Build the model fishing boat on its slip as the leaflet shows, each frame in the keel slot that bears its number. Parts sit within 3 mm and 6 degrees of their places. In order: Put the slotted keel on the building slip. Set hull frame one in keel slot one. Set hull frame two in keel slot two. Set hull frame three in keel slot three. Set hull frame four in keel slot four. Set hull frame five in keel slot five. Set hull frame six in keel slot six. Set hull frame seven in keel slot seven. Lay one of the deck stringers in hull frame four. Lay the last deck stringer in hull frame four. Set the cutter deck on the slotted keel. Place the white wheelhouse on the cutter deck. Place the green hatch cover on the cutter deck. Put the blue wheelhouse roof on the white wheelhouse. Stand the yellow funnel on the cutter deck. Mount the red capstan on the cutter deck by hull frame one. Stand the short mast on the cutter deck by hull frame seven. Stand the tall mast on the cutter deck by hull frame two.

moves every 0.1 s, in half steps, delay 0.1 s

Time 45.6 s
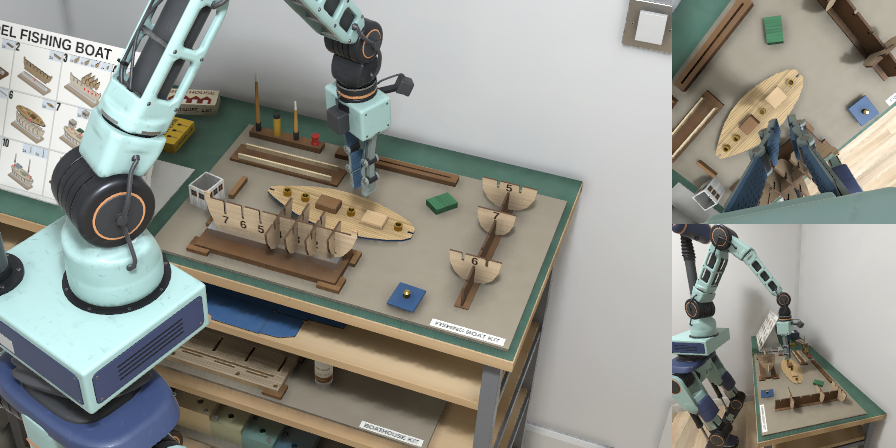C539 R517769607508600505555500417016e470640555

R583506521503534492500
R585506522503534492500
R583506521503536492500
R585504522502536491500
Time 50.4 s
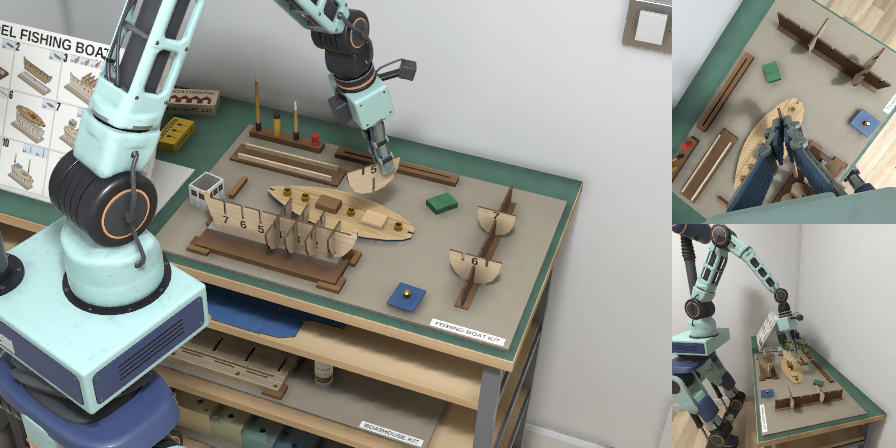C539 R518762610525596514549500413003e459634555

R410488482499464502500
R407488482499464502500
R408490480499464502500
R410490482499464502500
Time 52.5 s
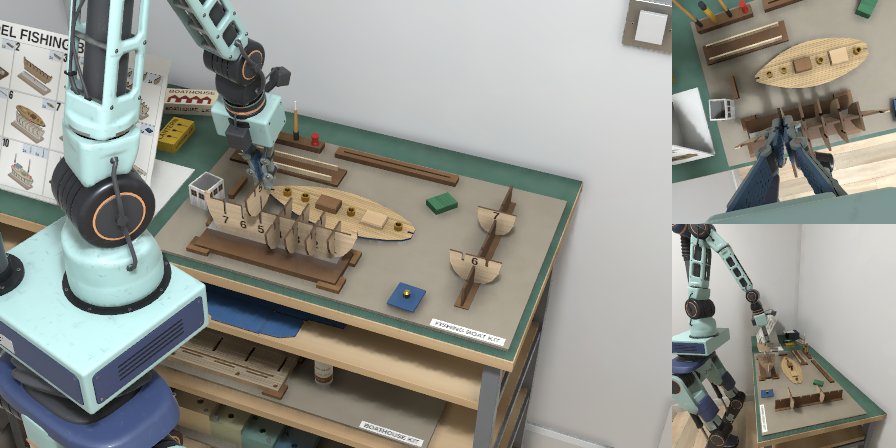C539 R472764601509596525592501462003e441625538

R500546500
R500546500
R500540500
R498532499
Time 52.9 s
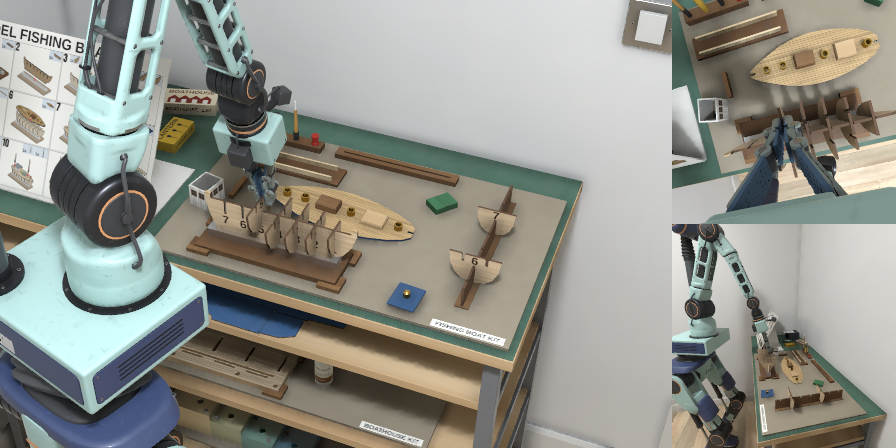C539 R472774601509596525592501462003e449628548

R501524498
R500512500
R500504500
hold
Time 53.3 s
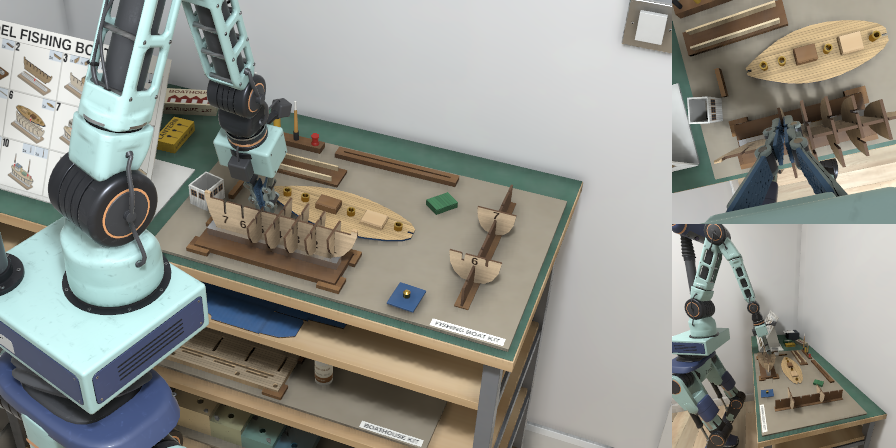C539 R472778601509596525592501462003e451630551

hold
R500504500500500500510
hold
R500502500
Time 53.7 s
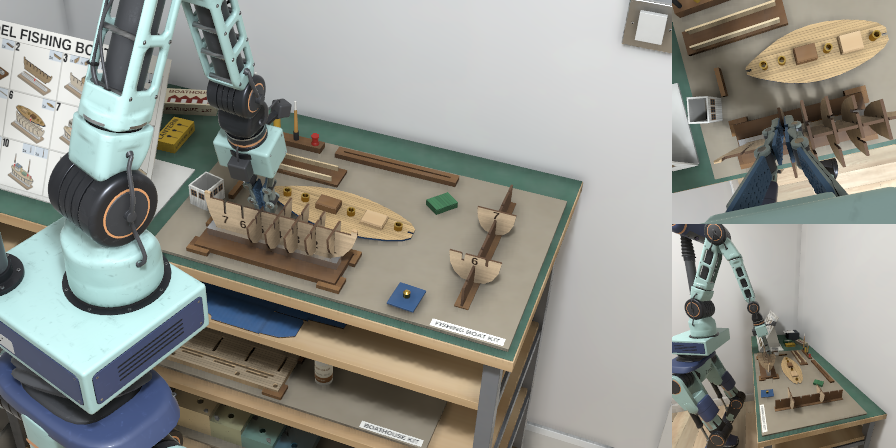C539 R472778601509596525592501462010e451630551

hold
R500486500
R500462500
R510442497500506500500
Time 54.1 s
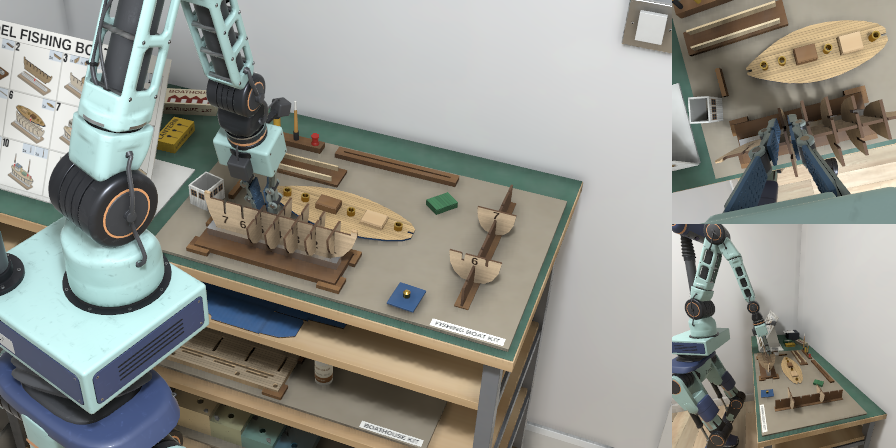C539 R472775601510596525592501462016e449628547

R527438491497520500500
R547450486495532503500
R563468481493536505500
R574486477495536503500e521504499
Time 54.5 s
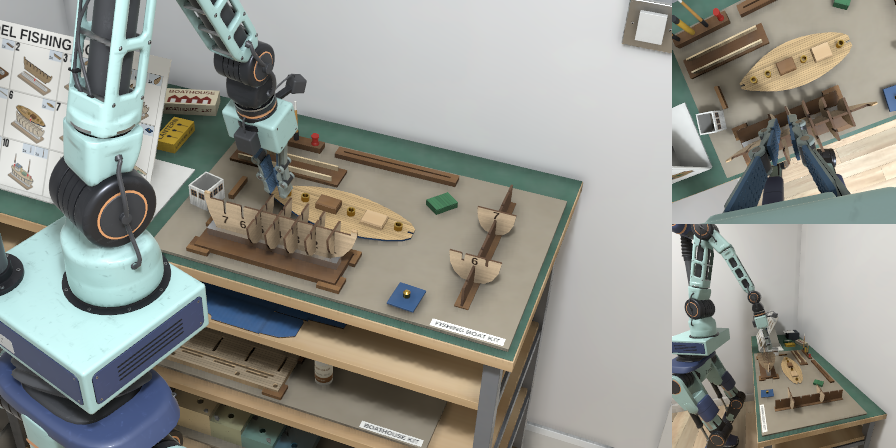C539 R481764598512597520583501444016e443625540

R579498478495536503500
R577504477495536503500
R577506477495536503500
R578506476495536503500
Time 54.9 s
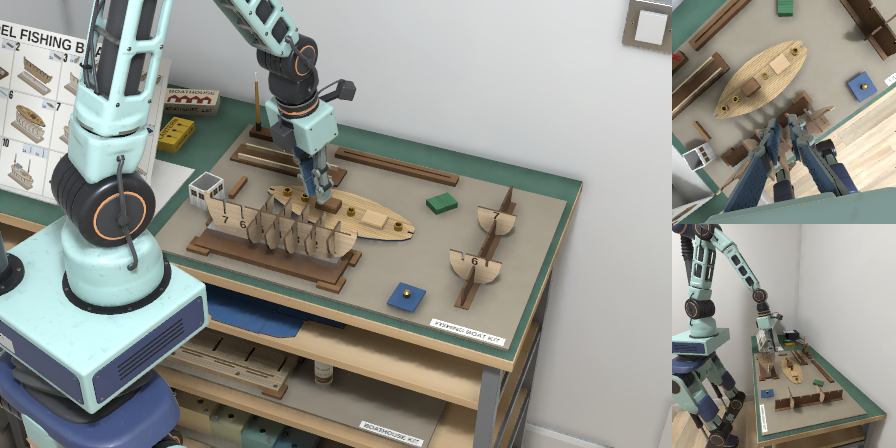C539 R495764594513598514567501426016e449627542

R580508477496536505500
R579508478498536503500
R577508477498536503500
R577506477496536505500
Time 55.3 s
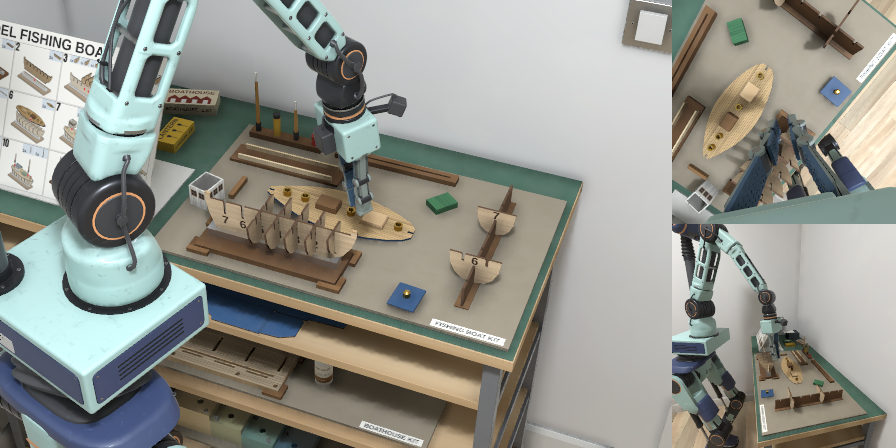C539 R513766589513599507545501411016e458630545

R577506477496536505500
R579508478499536504500
R577508477499534504500
R577506477499536504500
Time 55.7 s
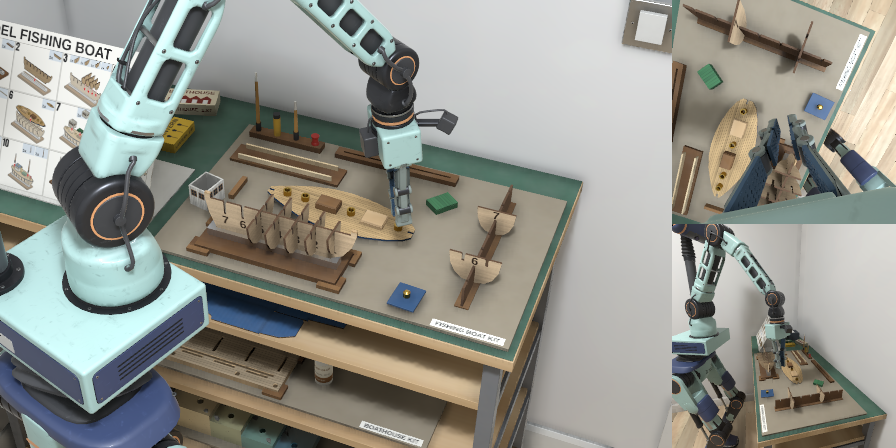C539 R529767584509600502519501402016e467636549

R576506479499536504500
R576508479501534506500
R577508477501536506500
R578512476501536506500
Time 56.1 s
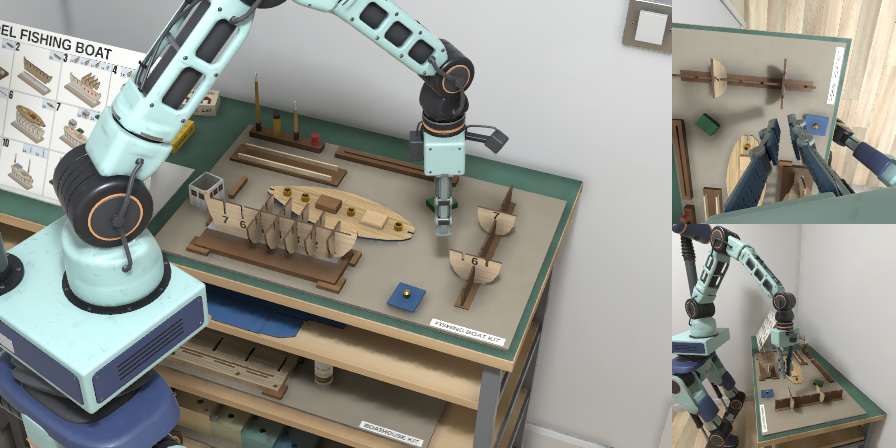C539 R546769579505600500492500400016e478643551

R573520479501534506500
R561530482502532504500
R540540488502526501500
R519542495502518501500
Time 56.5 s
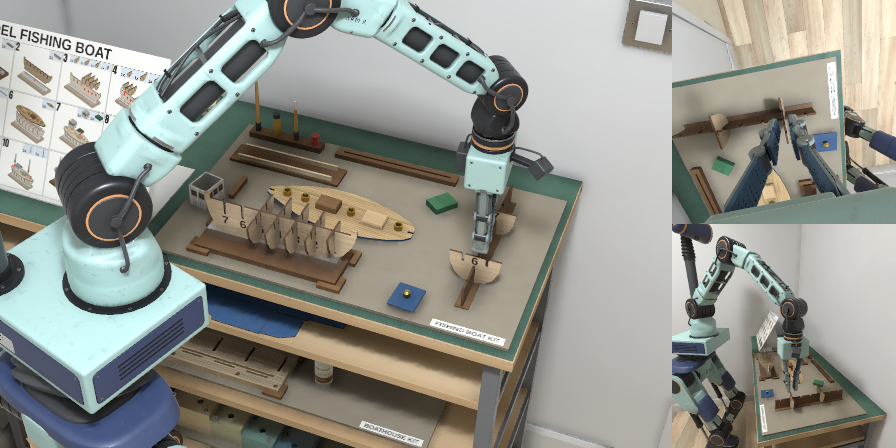C539 R561774575500600500467500405016e490654552

R507540501
R503536500
R500530500
R500522500
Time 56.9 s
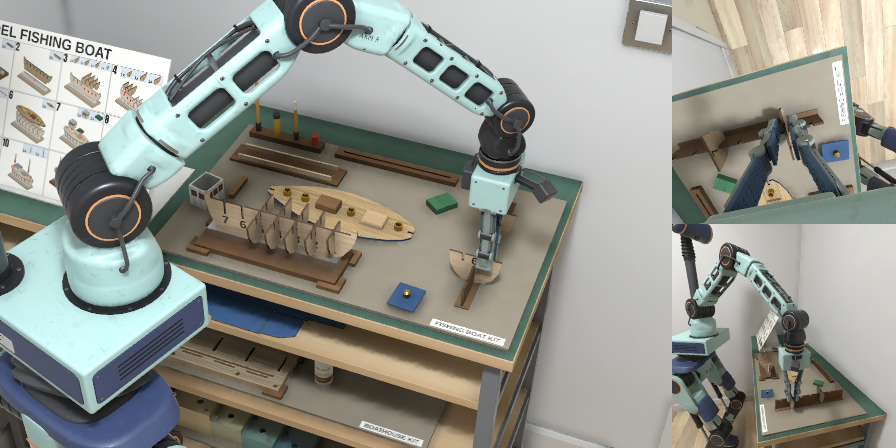C539 R562783575499600500462500407016e495661554

hold
hold
hold
hold
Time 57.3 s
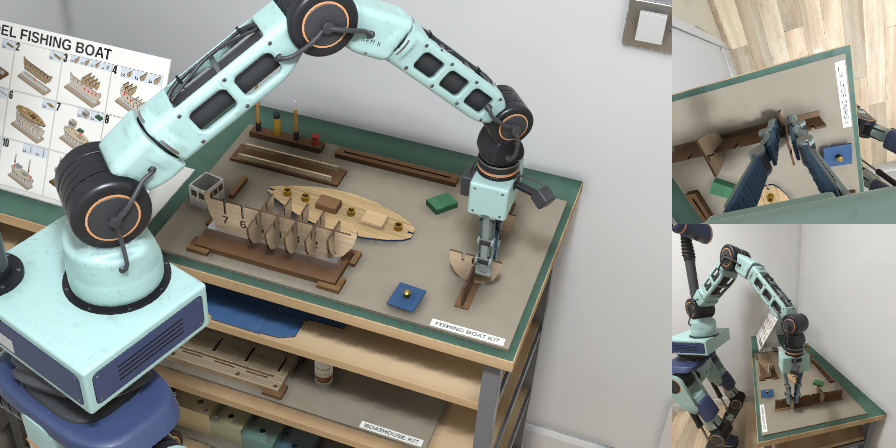C539 R562785575500600500462500407016e495661554

R500500500500500500484
hold
hold
hold
hold
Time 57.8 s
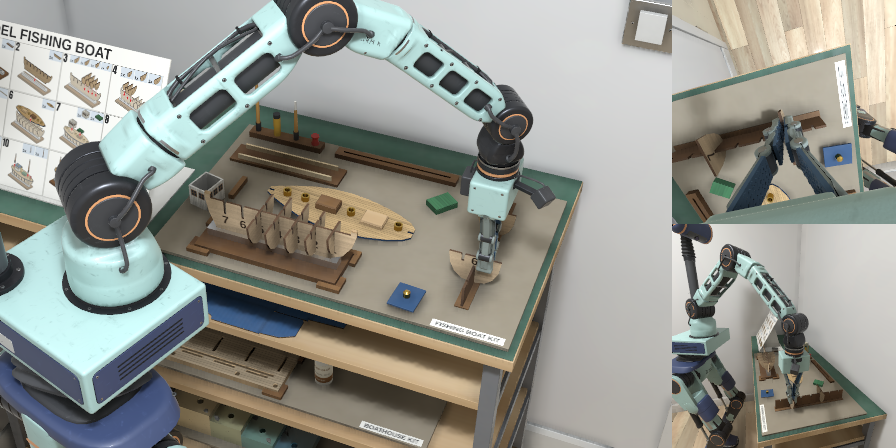C539 R562785575500600500462500407004e495661554

hold
R500498500
R500480500
R500460500
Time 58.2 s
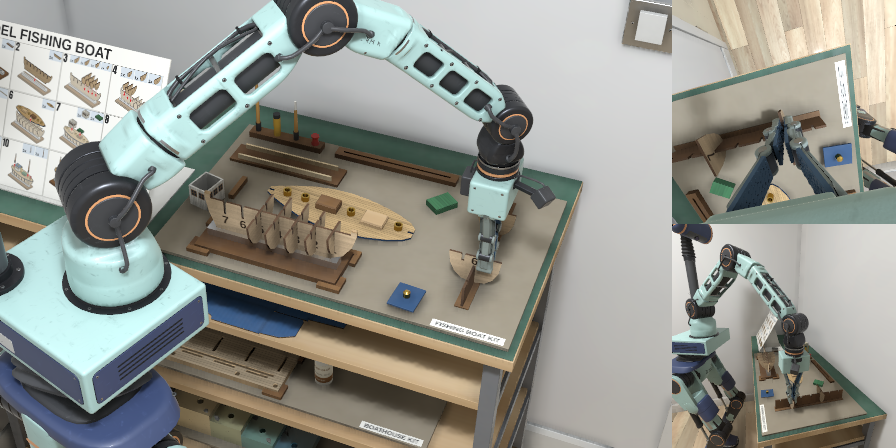C539 R562784575500600500462500407003e495661554

R500446500
R497442500500498500500
R483436505498486499500
R463432511498472499500
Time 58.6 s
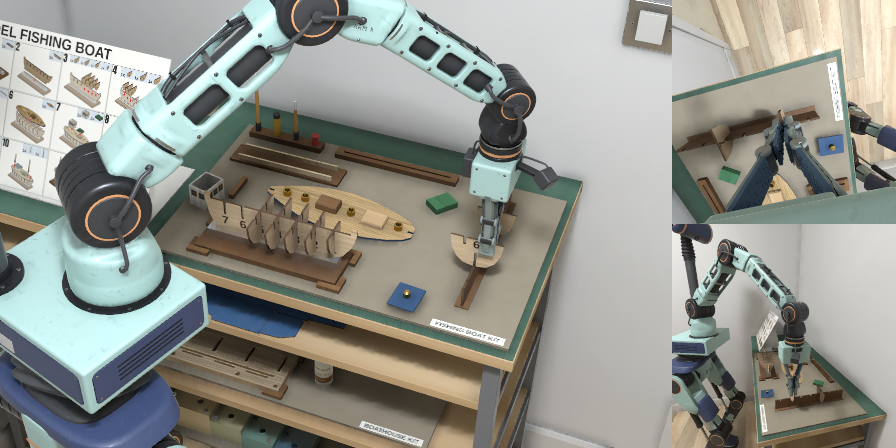C539 R562774575500600500463500407003e491656552

R439446518500466500500
R424464521499464502500
R418478526499464502500
R415484527499464502500
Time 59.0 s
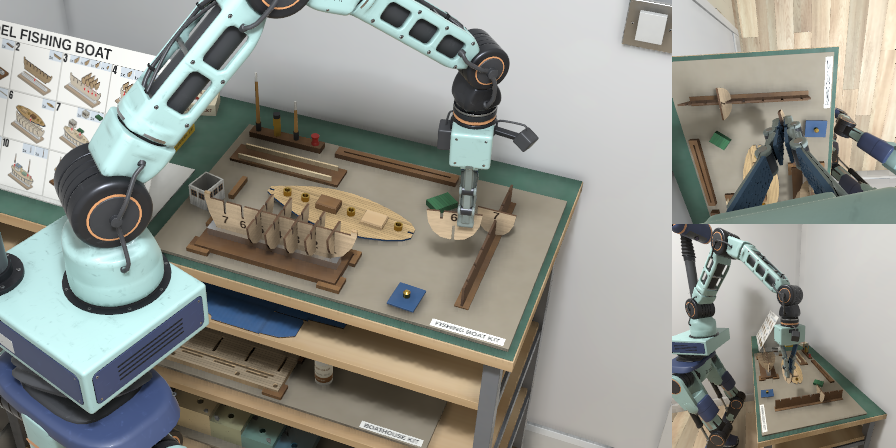C539 R550762578501600500485500401003e481645550

R413488525500464503500
R414490524499464502500
R415490527499464502500
R415490527499464502500
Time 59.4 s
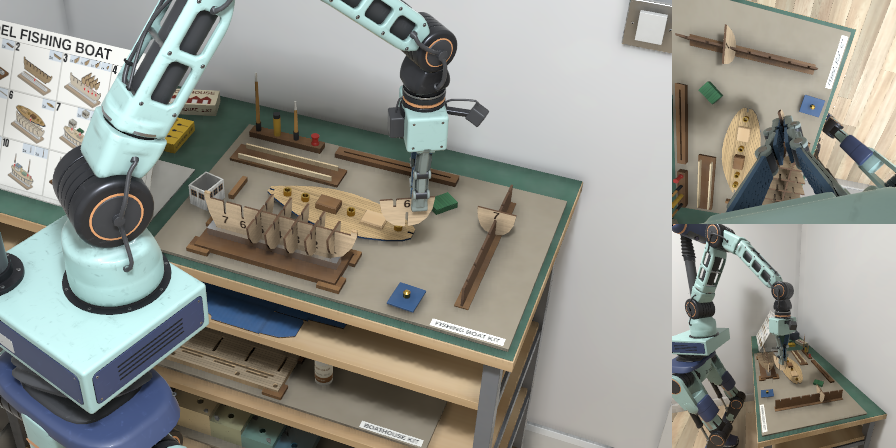C539 R532759584501600500513500401003e469637549

R416490525499464502500
R413490525500464503500
R415490527500464503500
R413492525499464502500
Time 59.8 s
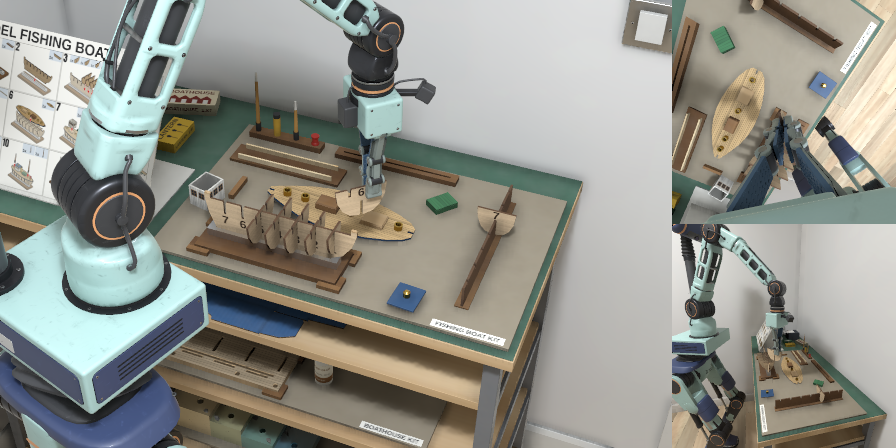C539 R511757590500600500542500409003e457630546

R413490525500464500500
R415490527500464500500
R415490527500464503500
R415492527500466503500
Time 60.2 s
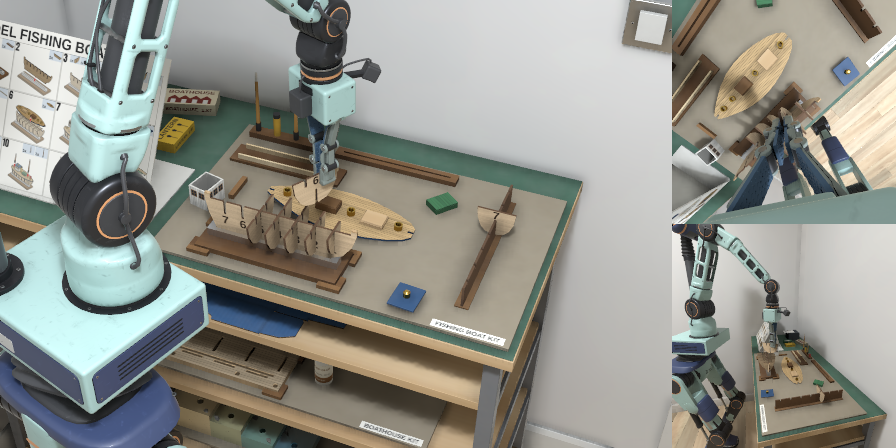C539 R494755595501600500563499422003e450627544

R413494525499464502500
R413498525499464502500
R417510524500464500500
R426526523502466501500
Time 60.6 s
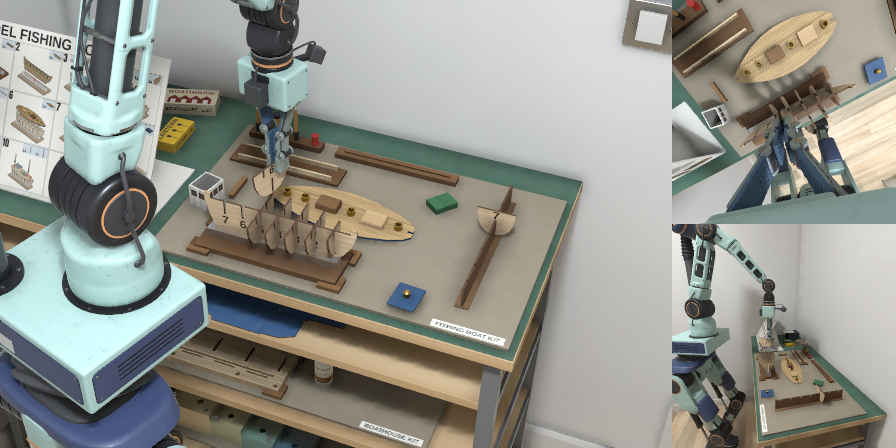C539 R476754600501600500581499442003e443625543

R449538516500472503500
R475544508500480503500
R492532504502488501500
Re513504503
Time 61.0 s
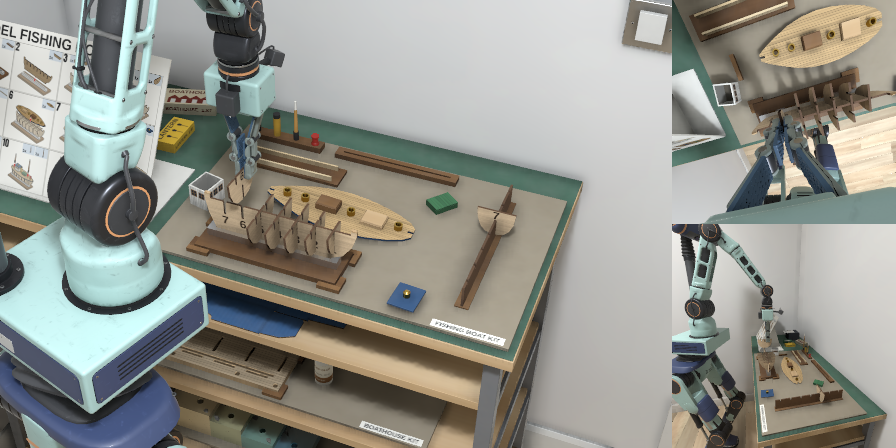C539 R464761604500600500592500460003e443627547

hold
hold
R501504498499502502500
R502508497
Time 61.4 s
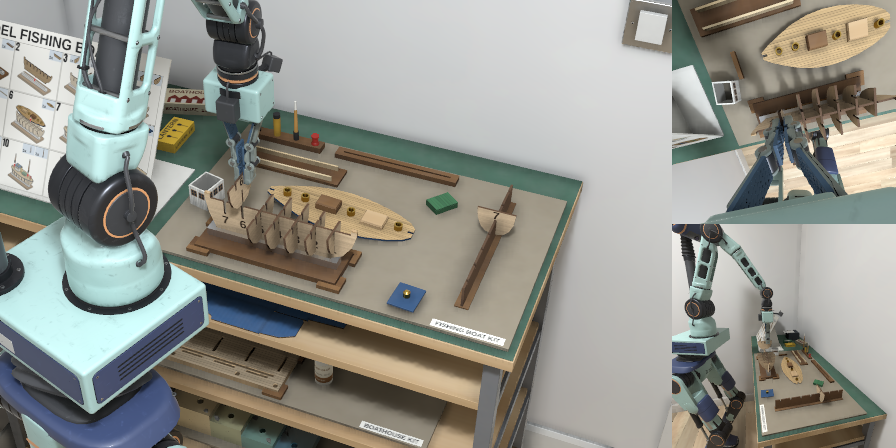C539 R464763604500600500593500462003e445627548

R503518500
R502528501
R500538500
R500544500
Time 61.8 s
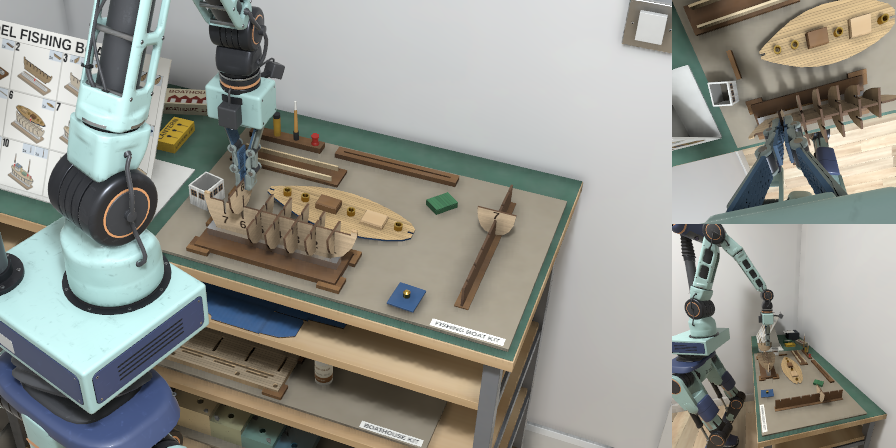C539 R464766603499600500592501461003e448628550

R500542500
R500538500
R498530499
R498520499
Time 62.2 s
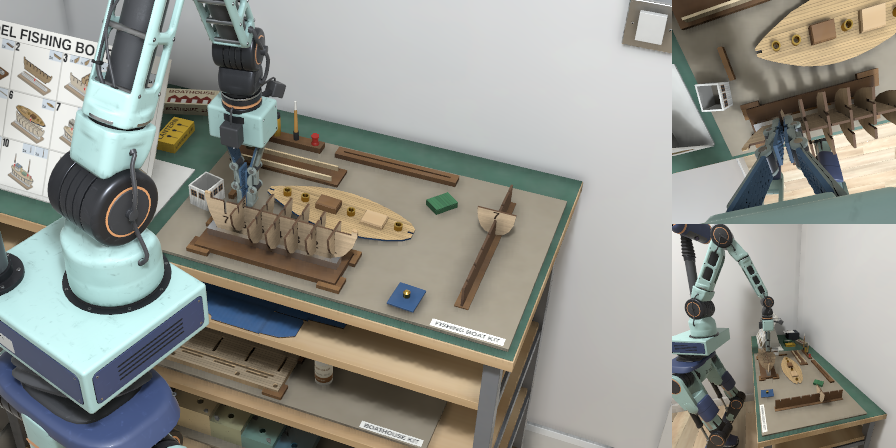C539 R464775603499600500592501461003e452632556

R500510500
hold
hold
R500504500500500500510
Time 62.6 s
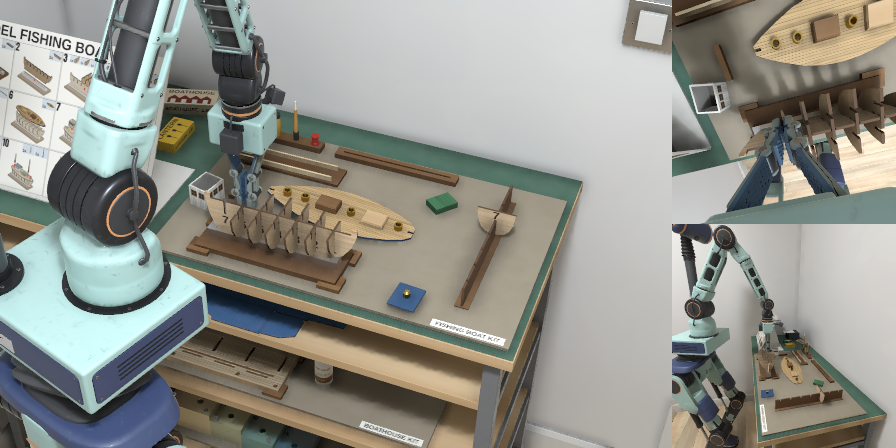C539 R464778603499600500592500461003e453633558

hold
hold
hold
R500494500
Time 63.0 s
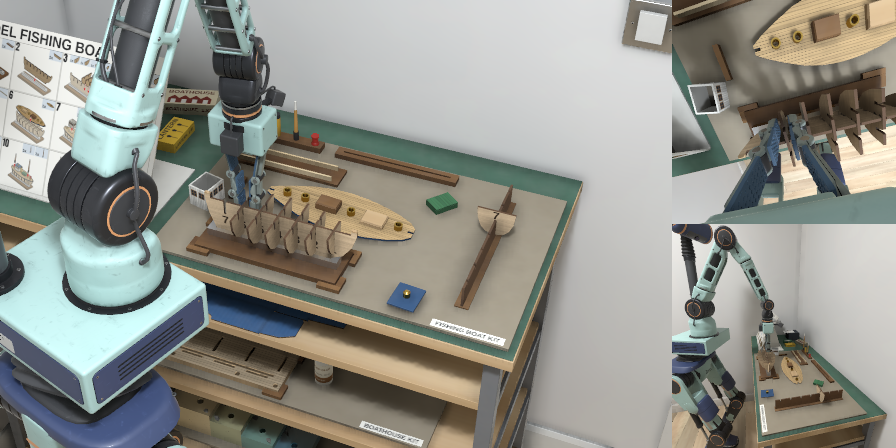C539 R464778603499600500592500461016e453633559

R500474500
R506454499500502500500
R530448498500516500500
R557456499500530500500
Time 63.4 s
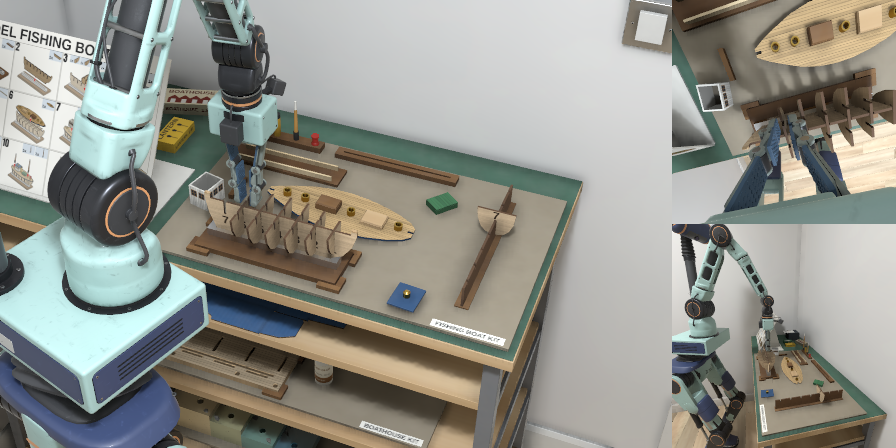C539 R465772603500600500592500460016e451631555

R581476501500536500500
R590494500500536500500
R591506501500536500500
R592508500498536499500
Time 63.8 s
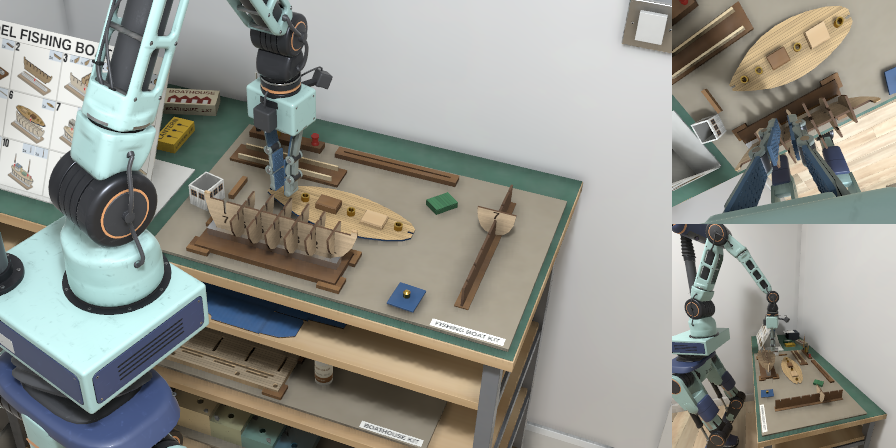C539 R485768603499600500576501435016e456632553

R592506500498536499500
R591506498500536500500
R590506500501536498500
R592508500501536498500
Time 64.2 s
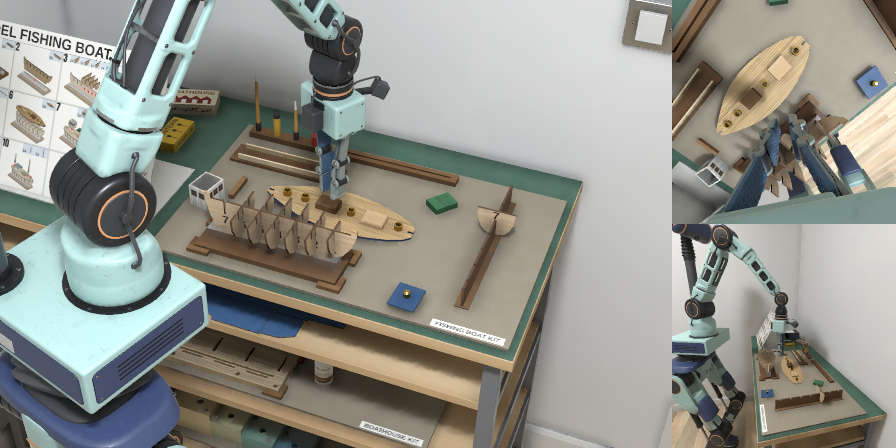C539 R502769603499600499558500418016e463636555

R591506501501536498500
R592506500501536498500
R591506498500536497500
R591506501500536497500
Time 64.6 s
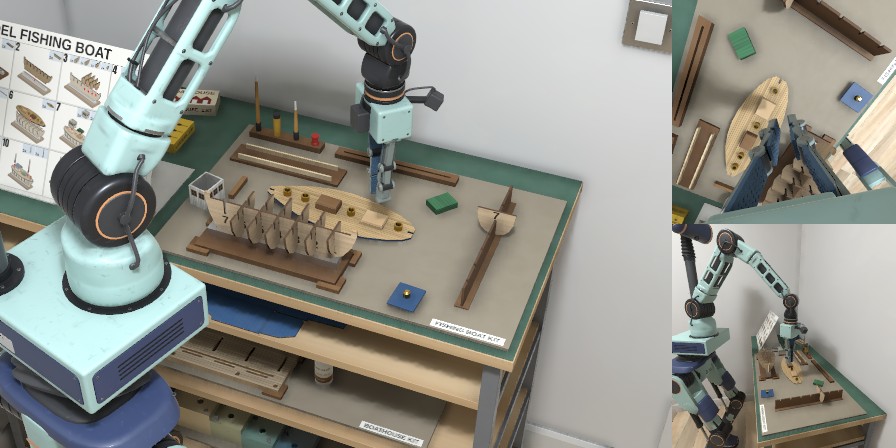C539 R525771603499600500530500405016e474644559

R591506501501536498500
R591508498501536498500
R591508498501536498500
R591506501501536498500
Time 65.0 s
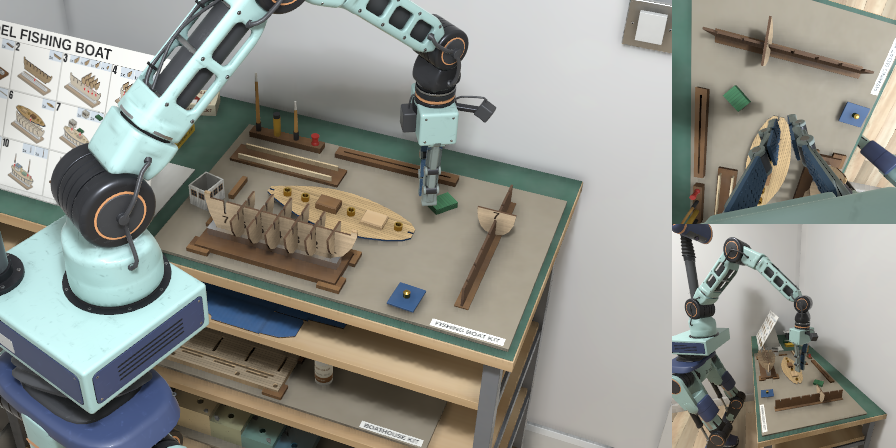C539 R544772604499600500503500400016e484654563

R590506500500534497500
R591506498500536497500
R590508500501536498500
R584512501501534498500
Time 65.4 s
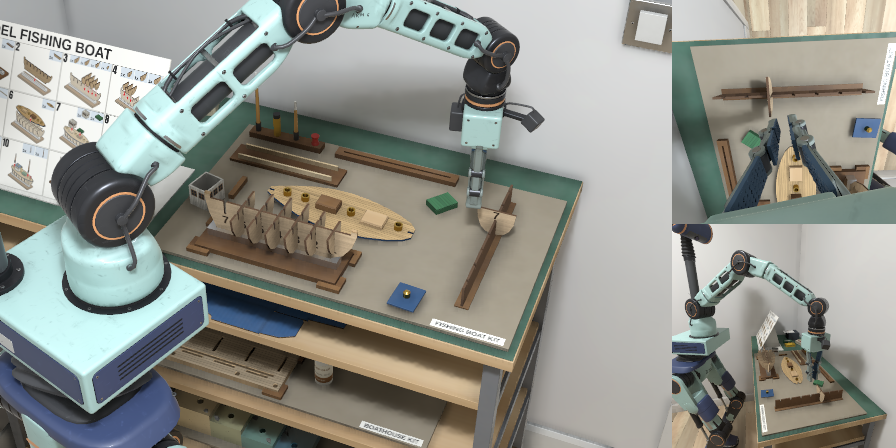C539 R562773604500600499480499402016e491664565

R564520500501526498500
R543528501501520498500
R520534501
R507536501500504497500
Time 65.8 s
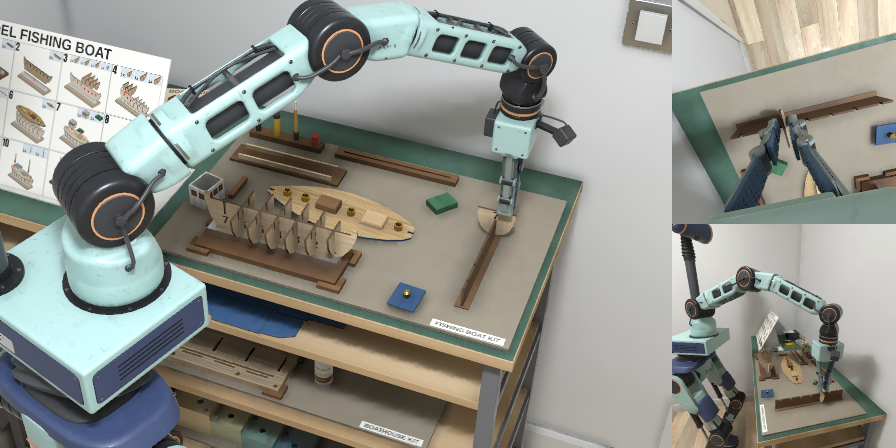C539 R574779604499600500462500407016e500680567

R500532500
R500526500
R500516500
hold
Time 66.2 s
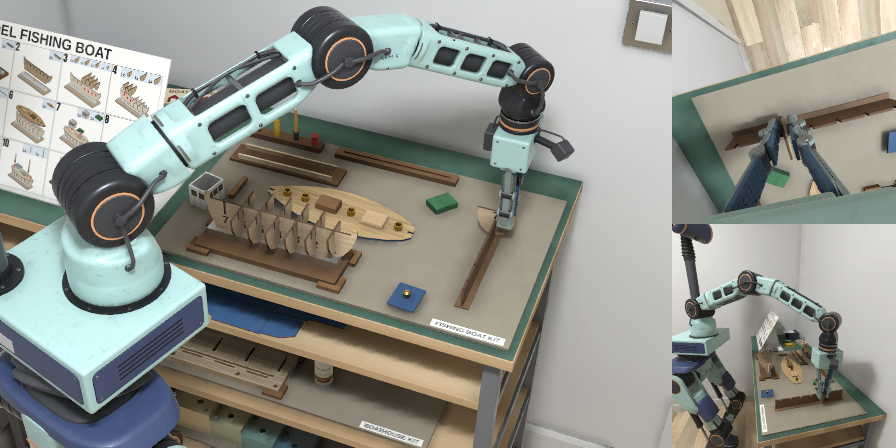C539 R574785603500600500462500408016e500682567

hold
hold
R499498502500500503500
hold
hold
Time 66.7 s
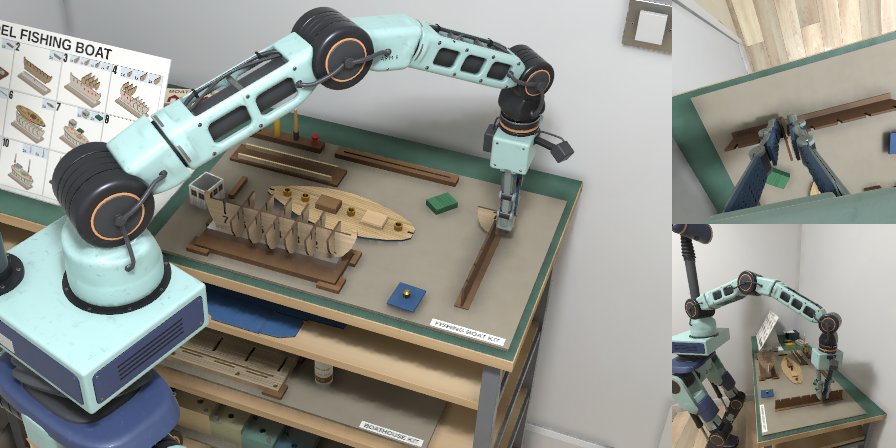C539 R574785604499600500462500408016e501683567

hold
hold
R500500500500500500484
hold
hold
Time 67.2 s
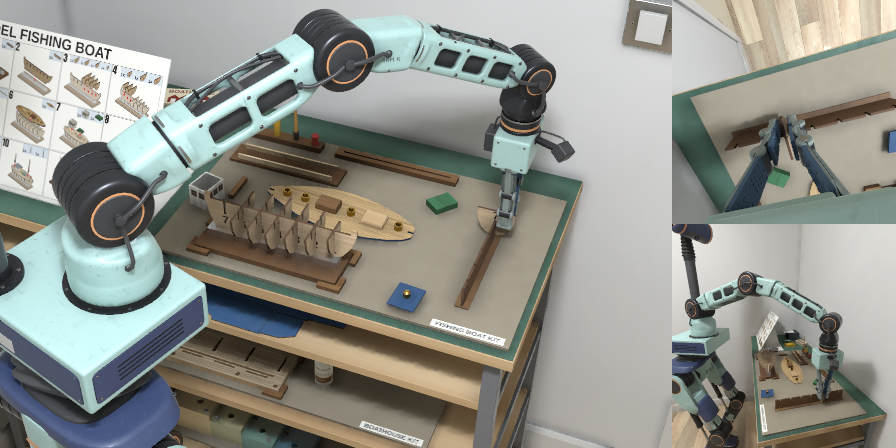C539 R574785604499600500462500408010e501683567

hold
hold
hold
R501490498
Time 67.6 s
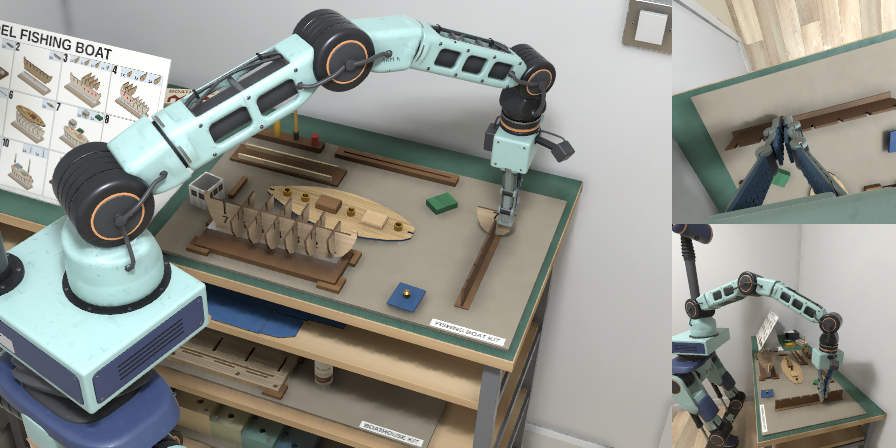C539 R574785604499600500462500408003e501683567

R500472500
R500456500
R502448501
R483448502500490500500
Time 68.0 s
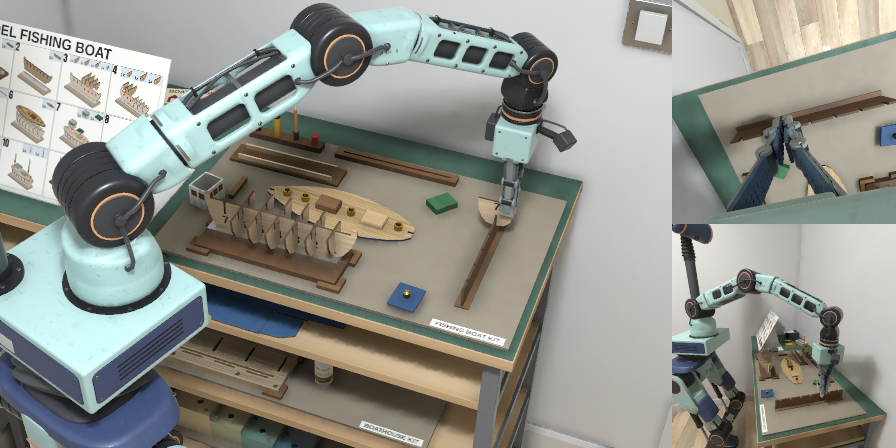C539 R574778604499600500462500408003e500681567

R446452503500476500500
R416462502500466500500
R403476502497464500500e447414486
R401486503499464502500
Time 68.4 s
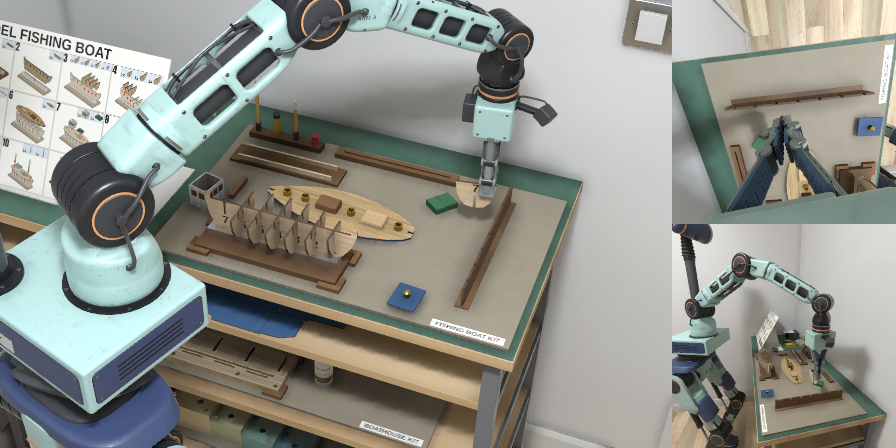C539 R561769604500600500480500402003e493666565

R402488504499464502500
R401486503499464502500
R401486503499464502500
R401488503499464502500
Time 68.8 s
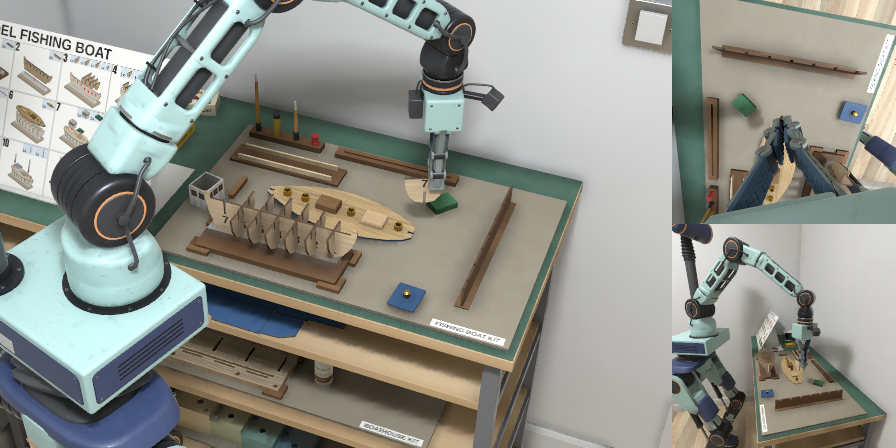C539 R537766605500600500510500401003e478647561

R402488501499464502500
R402486501499464502500
R401486503499462502500
R401488503499464502500
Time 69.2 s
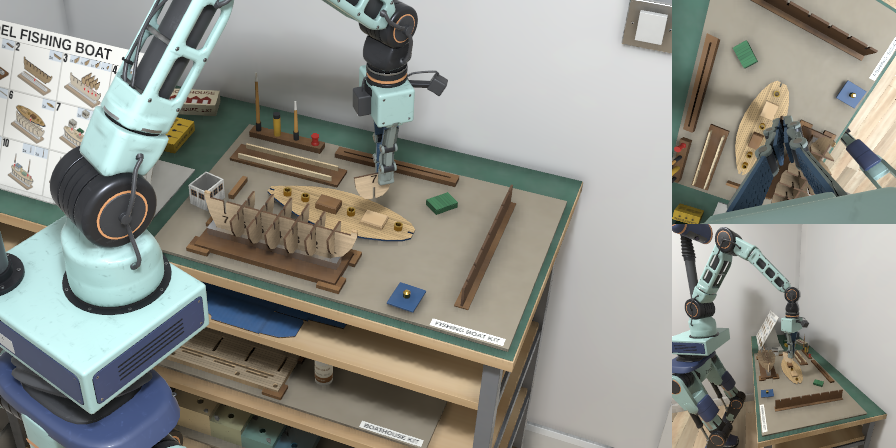C539 R518763605501600500534499406003e469640558

R401488503500464503500
R401486503500464503500
R403486502499464502500
R401488503499464502500
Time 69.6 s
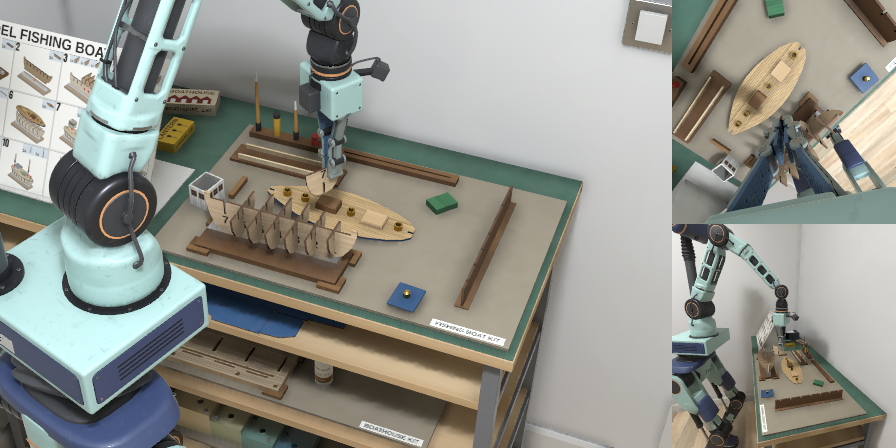C539 R494760605501600500561500421003e455631552

R401488503499464502500
R401488503499464502500
R401488503499464502500
R403494502499464502500
